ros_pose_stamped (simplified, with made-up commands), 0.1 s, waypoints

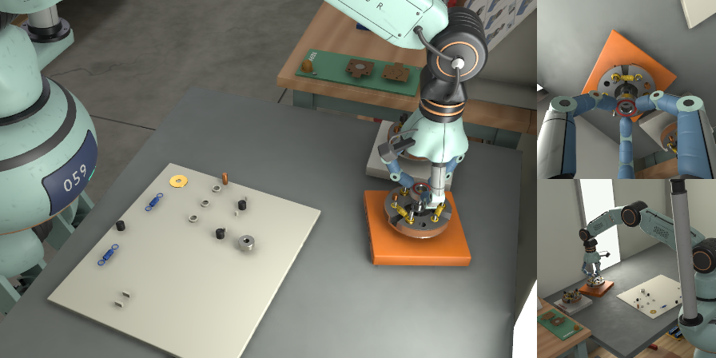R 648 95 92, 0 0 -100, -35 94 0, 28, tips 0 -23 132, 19 11 132, -19 10 133. Base. Camera 639 -614 717, -24 70 -67, 95 32 0
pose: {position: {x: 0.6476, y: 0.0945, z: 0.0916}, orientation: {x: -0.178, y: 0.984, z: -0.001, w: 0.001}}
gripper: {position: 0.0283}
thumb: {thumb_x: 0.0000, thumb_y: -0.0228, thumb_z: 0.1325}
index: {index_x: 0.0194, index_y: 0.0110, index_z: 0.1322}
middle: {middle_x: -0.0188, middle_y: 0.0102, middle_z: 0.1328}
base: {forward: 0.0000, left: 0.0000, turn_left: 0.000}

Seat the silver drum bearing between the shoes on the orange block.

pose: {position: {x: 0.6495, y: 0.0952, z: 0.0876}, orientation: {x: -0.178, y: 0.984, z: -0.001, w: 0.001}}
gripper: {position: 0.0142}
thumb: {thumb_x: 0.0000, thumb_y: -0.0187, thumb_z: 0.1303}
index: {index_x: 0.0155, index_y: 0.0071, index_z: 0.1293}
middle: {middle_x: -0.0137, middle_y: 0.0073, middle_z: 0.1297}
base: {forward: 0.0001, left: -0.0002, turn_left: -0.001}
